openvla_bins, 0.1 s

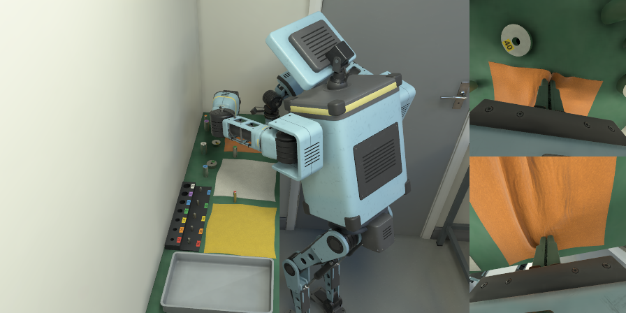R 167 -88 1994, -1 80 60, 10 -59 80, 2. L -20 -98 2008, 0 80 61, 10 -60 79, 2. Base. Camera 1148, 0 -80 -60

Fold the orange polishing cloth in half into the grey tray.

128 128 128 128 128 128 6 128 128 128 128 128 128 4 128 128 128
